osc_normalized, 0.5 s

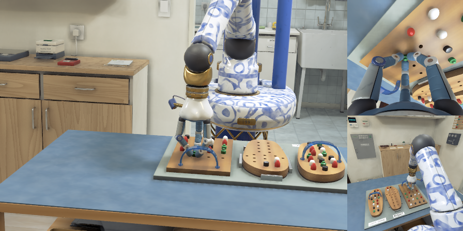R 574 -98 839, 1 0 -100, -38 93 0, 10, tips 0 -13 147, 12 7 146, -11 6 147. Base. Camera 1938 19 1269, -96 -13 -24, -14 99 3

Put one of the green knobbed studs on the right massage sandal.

[-0.002, 0.008, 0.188, 0.000, 0.000, 0.000, 1.00, 0.000, 0.000, 0.000, 0.000, 0.000, 0.000, 0.000, 0.000, 0.000, 0.000, 0.000, 0.000]
